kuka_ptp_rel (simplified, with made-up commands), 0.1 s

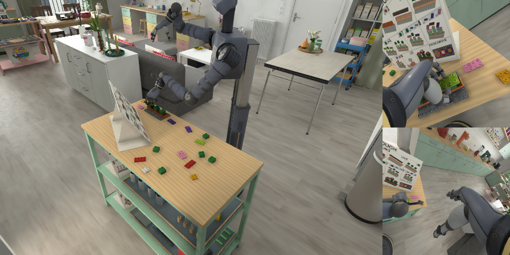R joints 93 44 -54 122 75 -111 67, 461 -167 464, 0 0 -100, 100 0 0, 96, tips 15 -12 123, 21 106 124, 4 106 125, -13 107 122, -28 104 102. L joints 36 0 -57 79 -6 -98 97, 551 -11 52, 7 -12 -99, -73 -68 2, 17, tips 16 -24 107, 17 -67 108, 7 -45 62, -10 -43 56, -22 -42 51. Torso joints 828. Base. Camera 403 1501 893, -8 -82 -57, -100 8 3

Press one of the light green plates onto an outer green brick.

L: PTP_REL {A1 0.18, A2 0.01, A3 0.17, A4 0.48, A5 0.08, A6 -0.55, A7 -0.26}
L: GRIP(21.3)
L: SET_thumb({thumb_x -0.5, thumb_y 1.5, thumb_z 0.0})
L: SET_index({index_x -0.5, index_y -2.0, index_z 0.1})
